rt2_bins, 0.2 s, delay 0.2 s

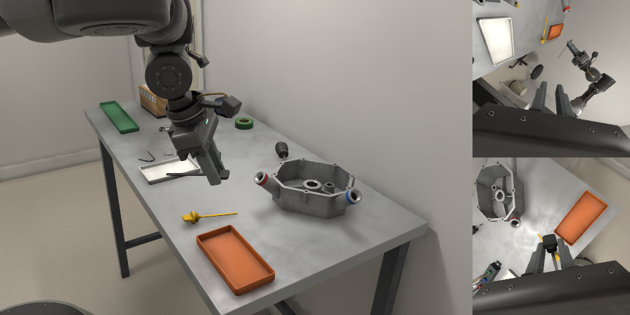R 468 -389 145, 34 -7 -94, -62 -77 -17, 25. L 527 -34 226, -45 -82 -36, 9 -44 89, 18. Camera 181 -959 499, 45 77 -45, 87 -50 1

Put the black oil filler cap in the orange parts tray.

0 127 113 119 123 133 100 255 128 128 128 128 128 128 213
